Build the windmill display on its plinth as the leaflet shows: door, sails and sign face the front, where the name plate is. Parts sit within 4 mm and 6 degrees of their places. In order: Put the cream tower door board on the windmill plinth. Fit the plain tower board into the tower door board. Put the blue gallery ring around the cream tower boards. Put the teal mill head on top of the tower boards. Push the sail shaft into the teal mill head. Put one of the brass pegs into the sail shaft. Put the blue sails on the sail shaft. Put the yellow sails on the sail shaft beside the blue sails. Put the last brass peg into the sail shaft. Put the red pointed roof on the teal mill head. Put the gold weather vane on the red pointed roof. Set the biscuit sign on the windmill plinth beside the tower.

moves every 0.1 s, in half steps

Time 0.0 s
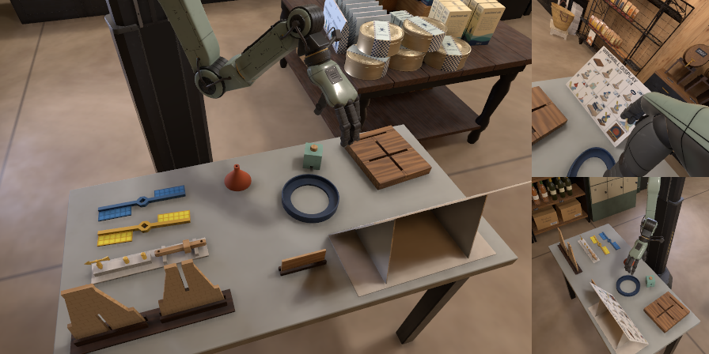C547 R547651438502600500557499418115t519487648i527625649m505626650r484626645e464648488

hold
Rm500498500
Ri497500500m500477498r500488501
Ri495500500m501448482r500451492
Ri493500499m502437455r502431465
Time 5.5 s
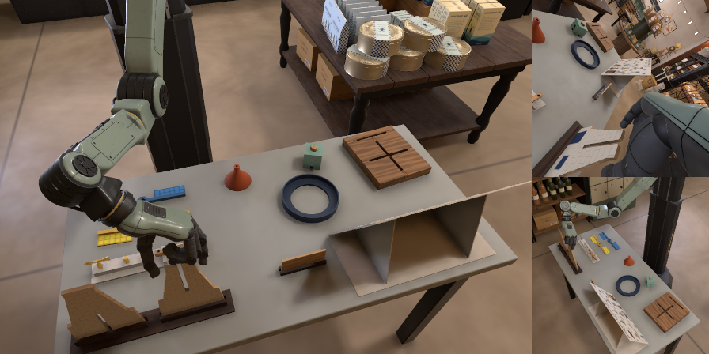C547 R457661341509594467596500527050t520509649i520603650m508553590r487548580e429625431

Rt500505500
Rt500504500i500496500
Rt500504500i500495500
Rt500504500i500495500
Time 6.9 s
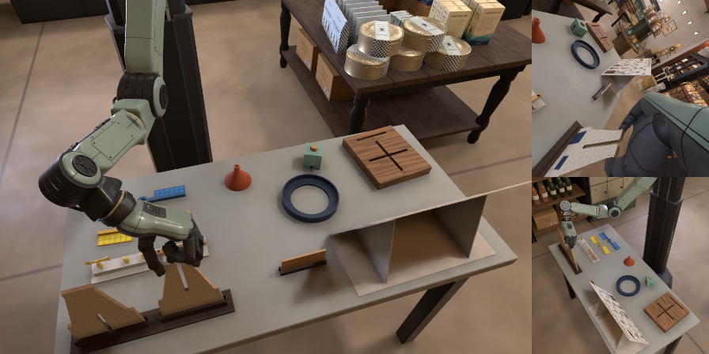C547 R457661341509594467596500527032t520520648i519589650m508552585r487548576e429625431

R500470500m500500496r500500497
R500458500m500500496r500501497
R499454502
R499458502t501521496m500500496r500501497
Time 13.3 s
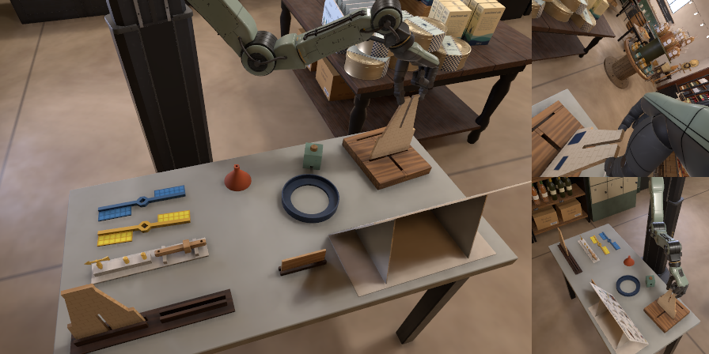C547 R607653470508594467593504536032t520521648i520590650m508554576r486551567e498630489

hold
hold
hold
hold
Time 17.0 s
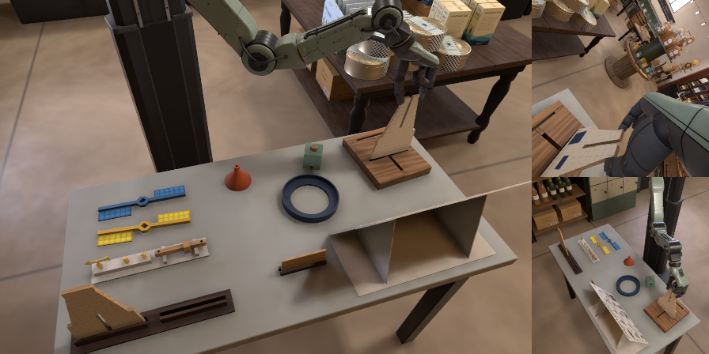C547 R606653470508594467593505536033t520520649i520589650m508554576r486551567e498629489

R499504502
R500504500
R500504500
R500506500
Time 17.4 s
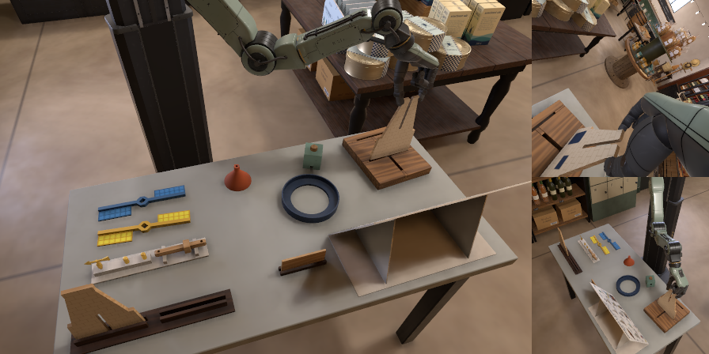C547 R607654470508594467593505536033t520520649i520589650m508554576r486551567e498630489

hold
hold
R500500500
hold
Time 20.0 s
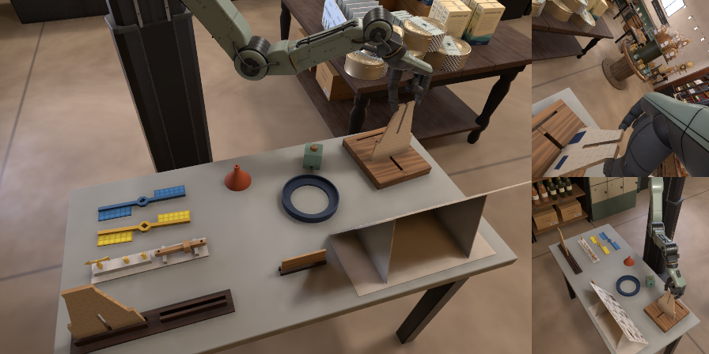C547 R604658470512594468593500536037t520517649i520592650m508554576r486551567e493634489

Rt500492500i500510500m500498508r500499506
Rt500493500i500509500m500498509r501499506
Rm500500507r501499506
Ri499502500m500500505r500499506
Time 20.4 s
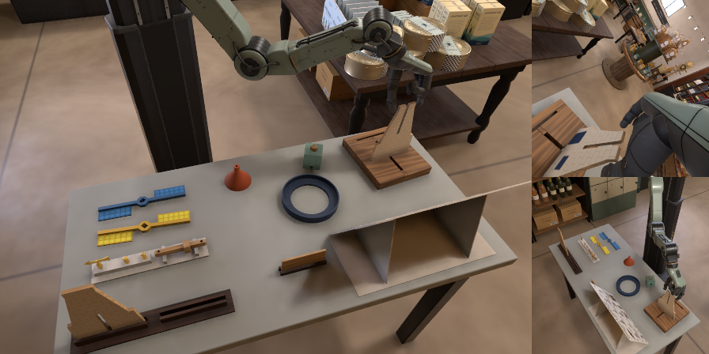C547 R604658470512594468593500536050t520509649i520603650m508552586r487550576e493634489

R500496500r500499505
R500476500m500500502r500499503
R498454499500502500500
R488452492501508496500
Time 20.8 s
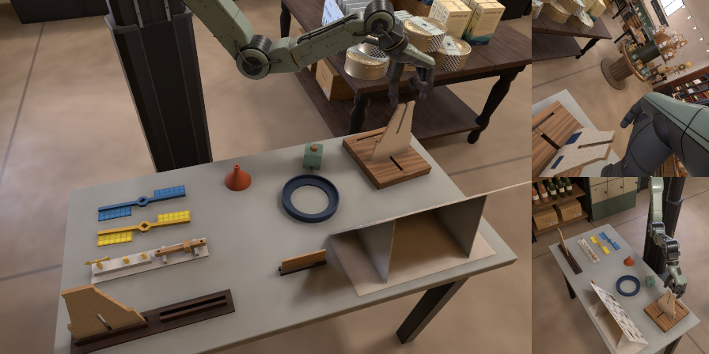C547 R604651469512594468594500535051t520508649i519604650m508552589r487548580e494632489

R472466481504516493500
R450480464505526489500
R432488450504532487500
R421496444504532487500
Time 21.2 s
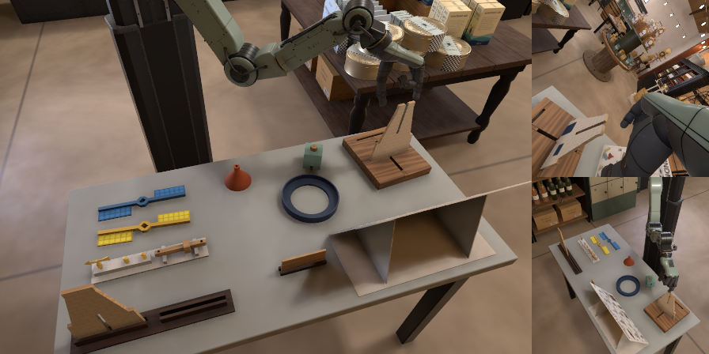C547 R592647461514594469598490515051t520508649i519604650m508552589r487548580e485638488

R418498441504532487500
R416500440507534485500
R416500439507534485500
R416500439504534487500
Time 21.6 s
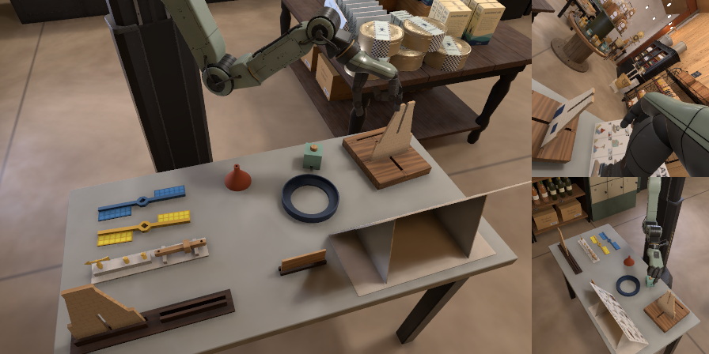C547 R574647447518594470597478489051t520508649i519604650m508552589r487548580e469646488

R416500440504534487500
R418502441504534487500
R420502442504534487500
R420502442505534485500
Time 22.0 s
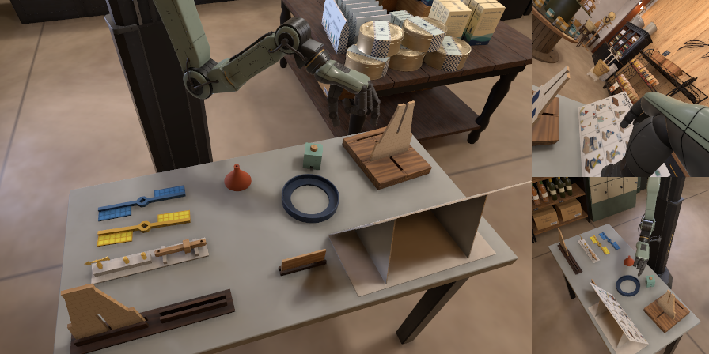C547 R556647434521593469588468464051t520508649i519604650m508552589r487548580e454651491

R420502442503534484500
R421502444502534486500
R421502444504534487500
R423502445505532485500
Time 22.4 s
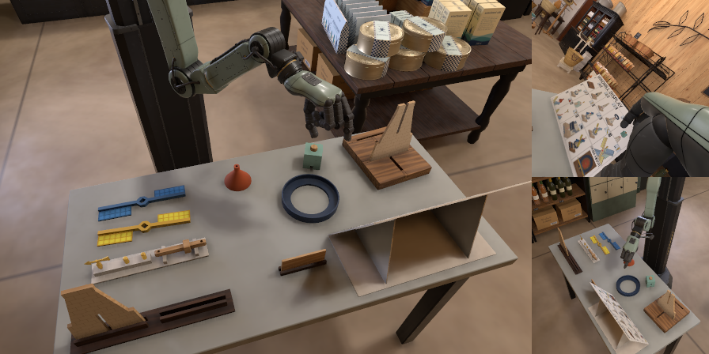C547 R539647422524591467572460443051t520508649i519604650m508552589r487548580e443653495

R423502445505534485500
R425502445504534487500
R425500445504534487500
R424500447505534485500
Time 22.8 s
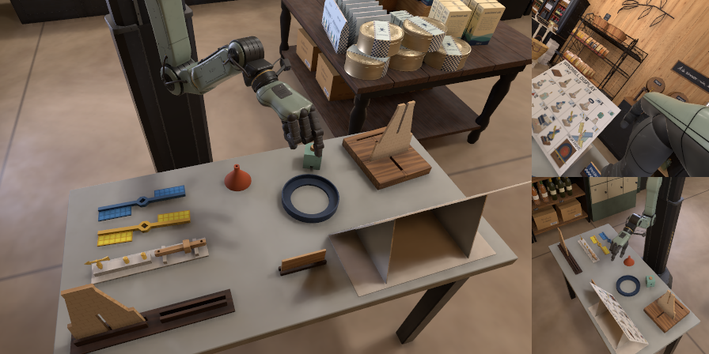C547 R522647409526590464550456425051t520508649i519604650m508552589r487548580e435654499

R426500448503534484500
R426502448502534486500
R431502452504532487500
R458502468502520492500
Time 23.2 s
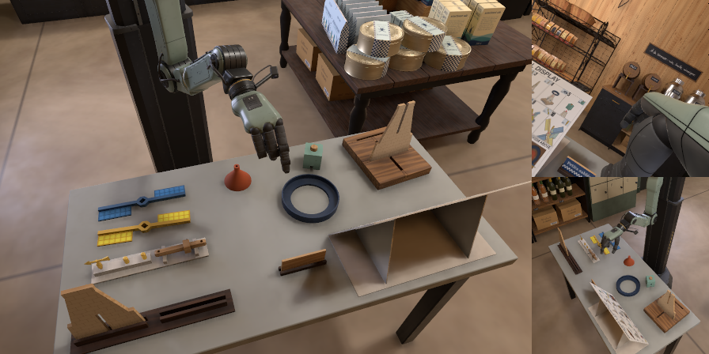C547 R508647399528588462527454415051t520508649i519604650m508552589r487548580e432654503

hold
R501502498
hold
R495500496500504500500
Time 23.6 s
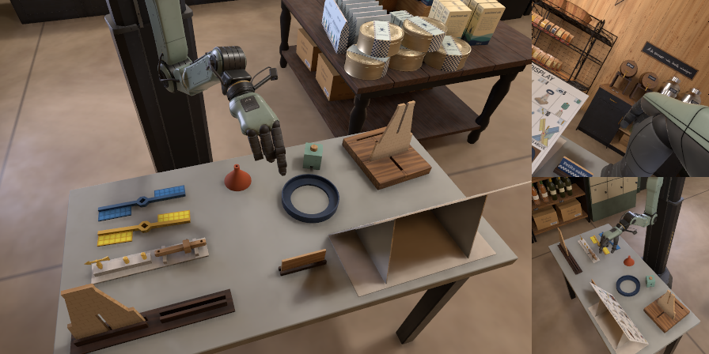C547 R506647398527588461524454415051t520508649i519604650m508552589r487548580e432654503

R467500477502514494500
R440500458504526487500
R426500448505532485500
R424500447505534485500
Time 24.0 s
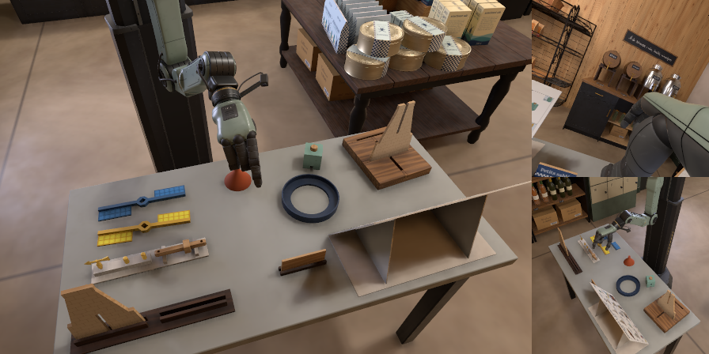C547 R493647388528587458503456410051t520508649i519604650m508552589r487548580e432654503

R424500447505534485500
R424500447505534485500
R425500445505534485500
R423498445504534487500
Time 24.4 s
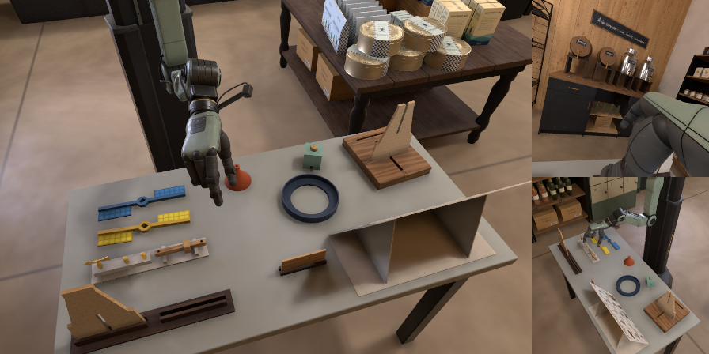C547 R479647378528585455478460411051t520508649i519604650m508552589r487548580e434654499

R421498444504536487500
R421500444505536485500
R420500446505534485500
R419500444504534487500
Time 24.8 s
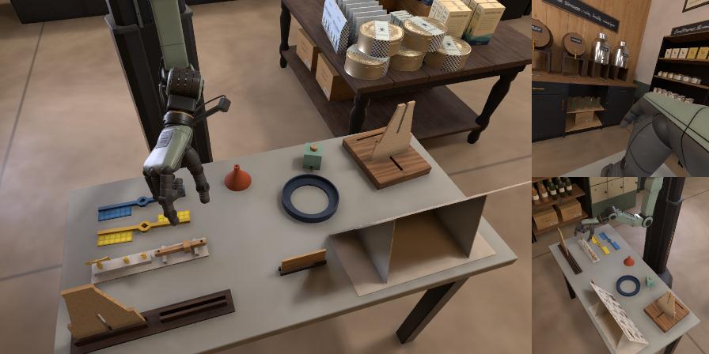C547 R459647364526584451449469420051t520508649i519604650m508552589r487548580e436653491

R419500444506534487500
R420500442505534485500
R418500441505534485500
R416500440504534487500
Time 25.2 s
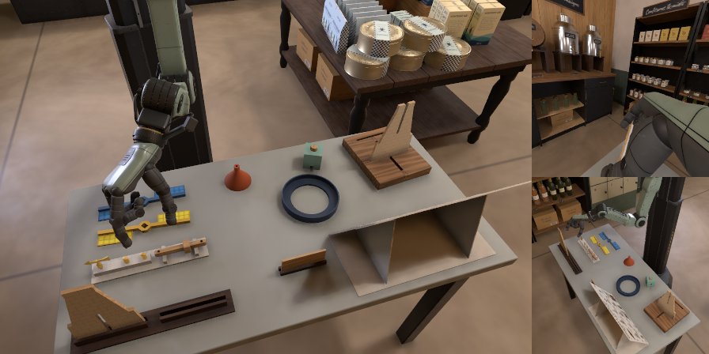C547 R441647351523583449427480434051t520508649i519604650m508552589r487548580e436651478

R416500440504536487500
R415502442505536485500
R416504440505534485500
R420504442504534487500
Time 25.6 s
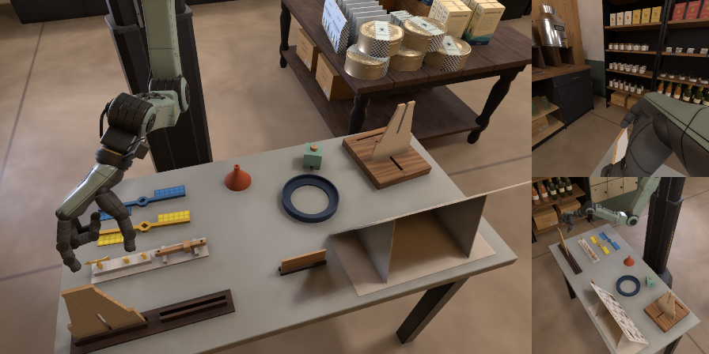C547 R422648337520582446411492455051t520508649i519604650m508552589r487548580e434646463

R428506448504532489500
R440508458504528489500
R464512474502520492500
R485516489501512496500
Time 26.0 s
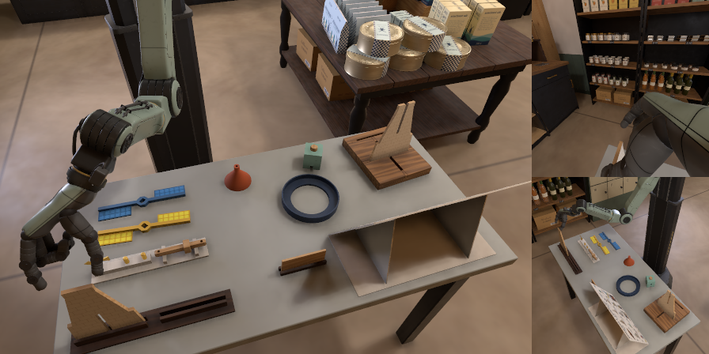C547 R411650329516582445404500471051t520508649i519604650m508552589r487548580e432641452

R496518499
R500514500
R500510500
R500506500
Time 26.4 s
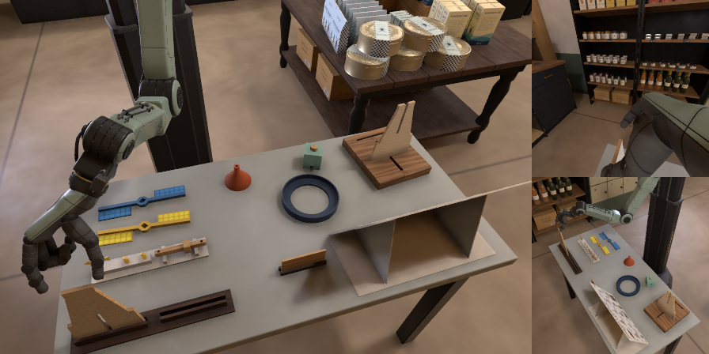C547 R411653329516582445404500473051t520508649i519604650m508552589r487548580e432641452

R500504500
hold
hold
R502520501
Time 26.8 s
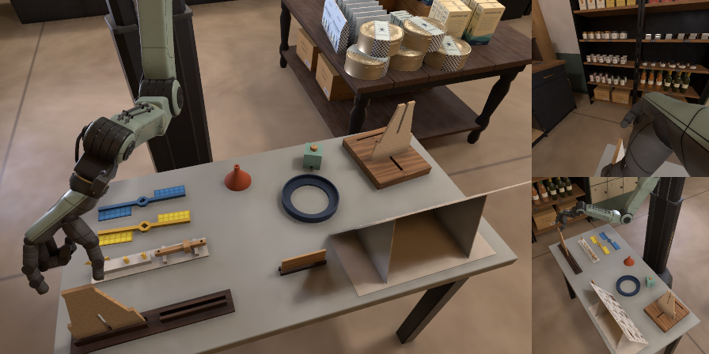C547 R411654329516582445404500473051t520508649i519604650m508552589r487548580e432641452

R502538501
R500540500
R500532500498502499500
R500518500
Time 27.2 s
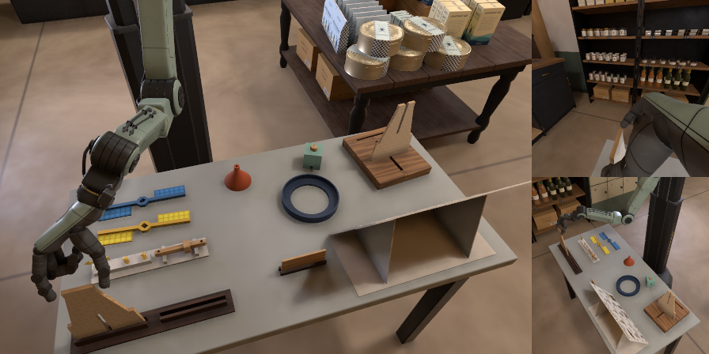C547 R411662329515582445404500473051t520508649i519604650m508552589r487548580e432642455

R500506500500500500500
R500500500
hold
Rt499501500i500499500
Rt499505500i500495500
hold
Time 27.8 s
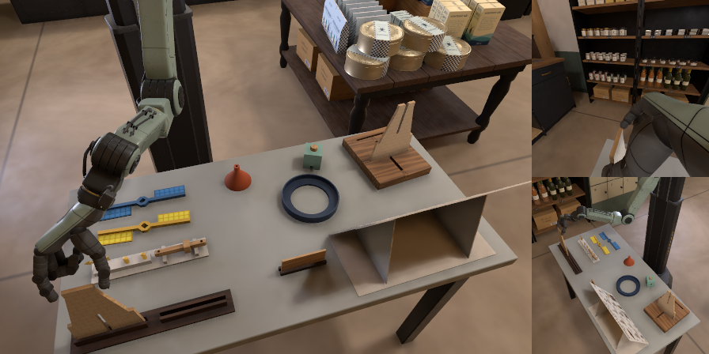C547 R411662329516582445404500473048t519510649i519602650m508552589r487548580e432643455

Rt500504500i500495500
Rt500504500i500495500
Rt500504500i500495500
Rt500504500i500495500
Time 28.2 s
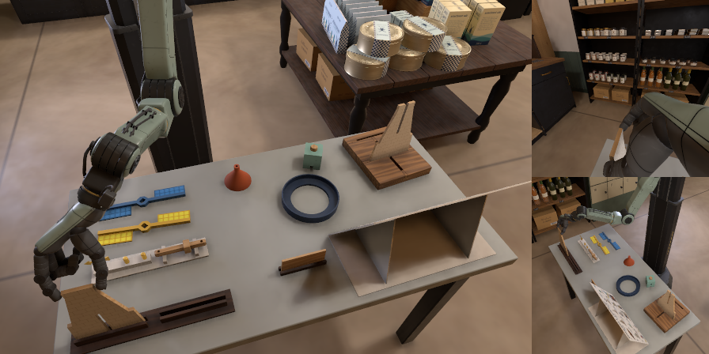C547 R411662329516582445404500473039t519515649i519595650m508552589r487548580e432643455

Rt500504500i500495500
Rt500504500i500495500
Rt500504500i500495500
Rt501500500i500498500
Rt501508499i501491499m500500499r500500499
Rt501516497i502484497m500500496r500500496
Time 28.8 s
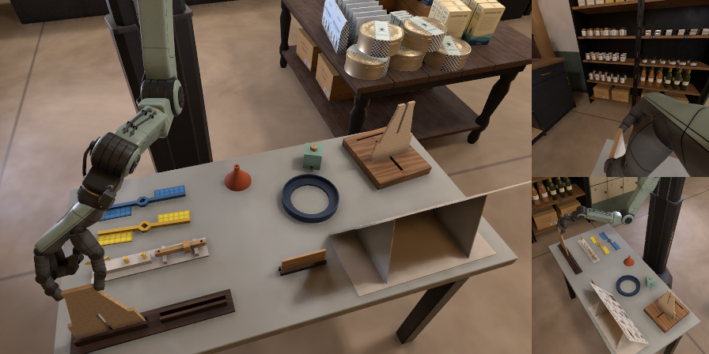C547 R411662329516582445404500473034t519519649i519591650m508552589r487548579e432643455

Rt501521496i503479496
R500496500m500500496r500500496
R500486500t501521496i503478495m500500496r500500497
R500472500m500500496r500500497
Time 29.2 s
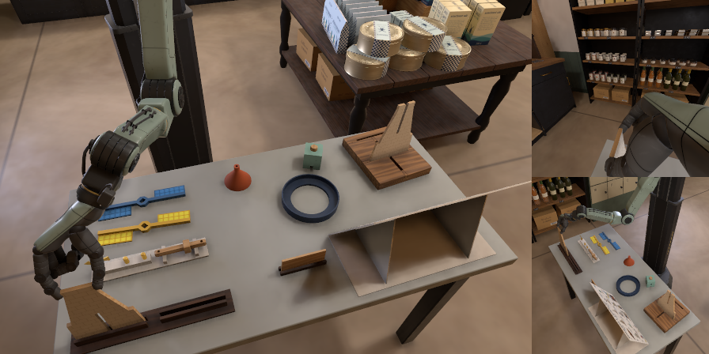C547 R411660329515582445404500473032t519521648i519590650m508552583r487548574e432642455

R499458502m500500496r500501497
R499452502
R500456500i503479496m500500496r500501497
R500468500
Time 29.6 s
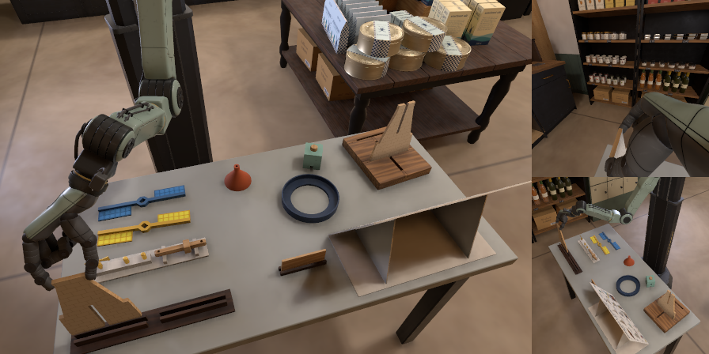C547 R411651329515582445404500473032t519520648i520589650m508553578r487550570e432641452

R502482501m500501497r500501497
hold
hold
Rm500501500r500501499
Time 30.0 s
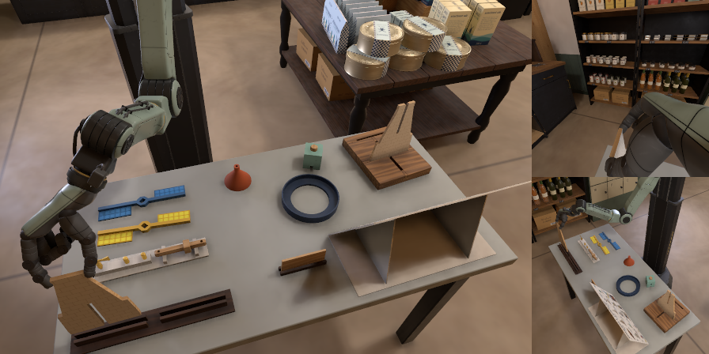C547 R411649329515582445404500473032t519521648i520590650m508554576r487551568e432640451

hold
R505498504500498500500
R512496508
R526490518500494500500
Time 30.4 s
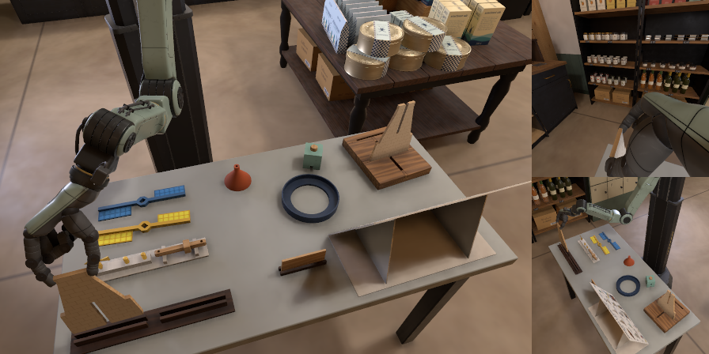C547 R412649330516582445404500472032t519521648i520590650m508554576r487551567e432641452

R539484529500490500500
R554482542500486500500
R568478550498484499500
R577476555500480500500
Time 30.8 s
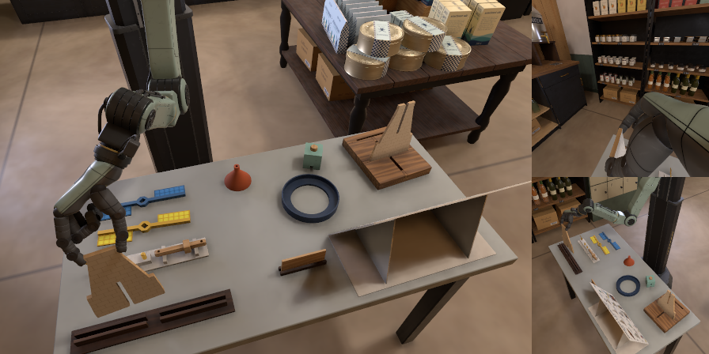C547 R426644341522581446408500461032t519521648i520590650m508554576r487551567e435644459

R580474558500478500500t503521497
R580474558498478499500
R582476559498478499500
R582476559500478500500
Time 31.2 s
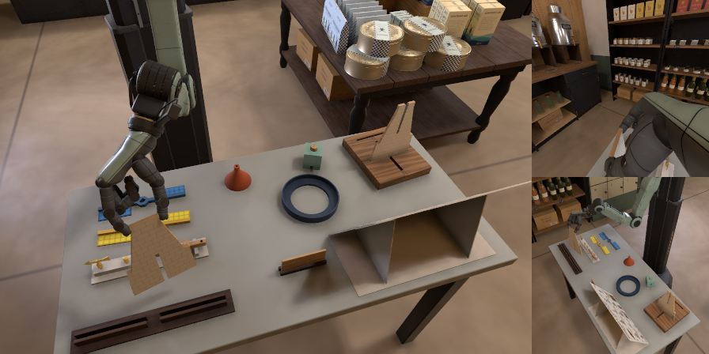C547 R444639354530581449415498447032t520520649i520589650m508554576r487551567e438648468

R584474560500478500500
R585474558498476499500
R582476559498476499500
R582474559498476499500
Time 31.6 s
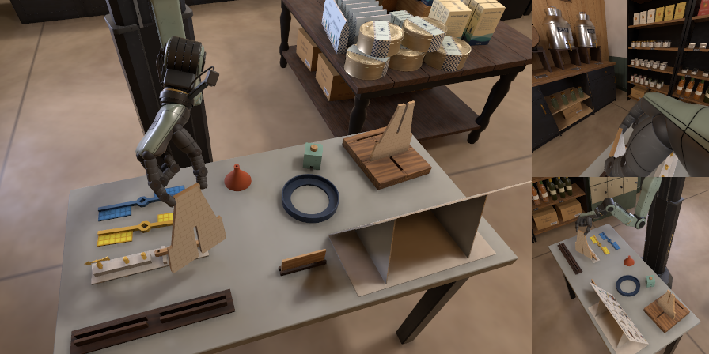C547 R463633367538580454425497434032t520520649i520589650m508554576r487551567e441650475

R583474557498476499500
R583474557499476497500
R585474558499474497500
R585474558498474499500
